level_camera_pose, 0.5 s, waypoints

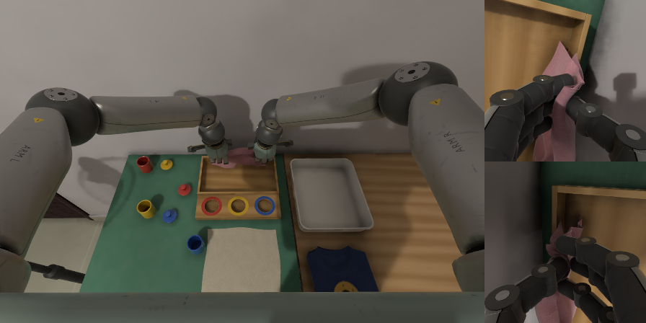R 74 682 516, -1 93 35, 12 35 -93, 0, tips 0 -6 145, 23 1 145, 0 12 148, -23 -3 145. L -89 684 519, -1 93 36, -14 -36 92, 1, tips 0 8 144, 23 -2 146, 0 -10 147, -23 -18 146. Base. Camera 799, 0 82 58, 100 0 0
R519671379499593535512535407000t500500500i500500500m500500500r500500500 L478671380499593536486464592001t500500500i500500500m500500500r500500500 B500500500

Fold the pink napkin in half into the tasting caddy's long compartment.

R519684368499598520512520403000t500509496i500498499m500491497r500499499 L478685368499598521487479597000t500494497i500502499m500506497
